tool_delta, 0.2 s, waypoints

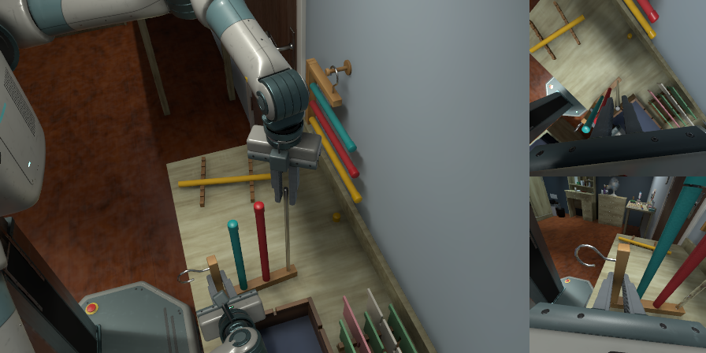R -163 916 521, -33 45 83, 93 0 36, 19. L 3 709 590, 0 100 1, 96 0 -28, 19. Base. Camera 1029, -4 74 67, 100 6 0

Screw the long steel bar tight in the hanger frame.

R499500500500500500481 L501500500501500430500 B500500500
